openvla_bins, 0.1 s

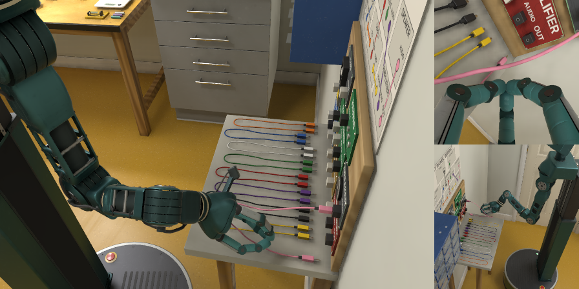R 101 192 763, 86 46 20, 5 32 -95, 1, tips 0 -10 151, 7 4 151, -8 5 151. Camera 746, -6 -72 -69

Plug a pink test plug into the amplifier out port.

137 133 132 128 128 128 0 128 133 126 123 125 125 133 125 125
